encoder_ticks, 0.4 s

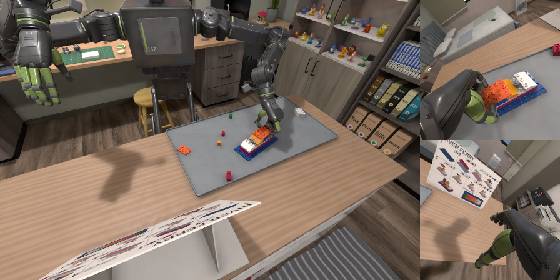R joints 89 57 -56 111 -108 98 -133, 485 -261 1116, 0 0 -100, 100 0 0, 96, tips 15 -12 123, 21 106 124, 4 106 125, -13 107 122, -28 104 102. L joints 49 76 -62 113 43 -61 78, 478 376 859, 8 -14 -99, -88 -47 0, 26, tips 17 -19 107, 16 -76 108, 6 -45 63, -10 -42 56, -22 -42 51. Torso joints 391. Base. Camera 1009 51 1390, -69 13 -71, 17 99 1
3060,2693,1411,3308,816,3159,532,96,15,-12,123,21,106,124,4,106,125,-13,107,122,-28,104,102,2604,2911,1339,3338,2533,1351,2940,26,17,-19,107,16,-76,108,6,-45,63,-10,-42,56,-22,-42,51,391,0,0,2048

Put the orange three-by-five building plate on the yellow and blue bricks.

3060,2691,1411,3306,815,3159,531,96,15,-12,123,21,106,124,4,106,125,-13,107,122,-28,104,102,2596,2908,1336,3332,2524,1360,2944,11,16,-30,104,18,-65,104,6,-45,63,-10,-43,56,-22,-42,51,391,0,0,2048
